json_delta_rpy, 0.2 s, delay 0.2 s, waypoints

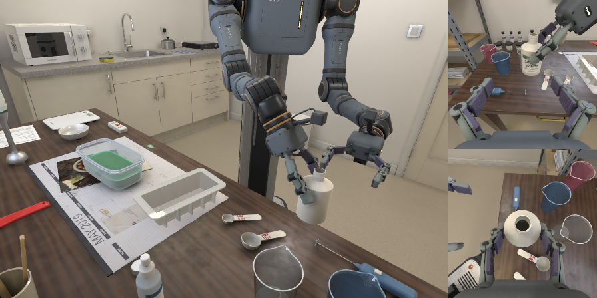R 700 -29 175, 45 47 -75, 73 -69 1, 62. L 640 70 170, 72 -64 -28, -67 -74 0, 106. Camera 1157 -243 501, -89 4 -45, 3 100 2

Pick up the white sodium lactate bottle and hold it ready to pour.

{"right": {"position": {"x": -4.3, "y": 47.0, "z": 9.8}, "rotation": {"roll": 0.4, "pitch": 0.0, "yaw": 9.6}, "grip": 0.52}, "left": {"position": {"x": -0.2, "y": -0.5, "z": 0.2}, "rotation": {"roll": 0.4, "pitch": -0.2, "yaw": 0.0}}}
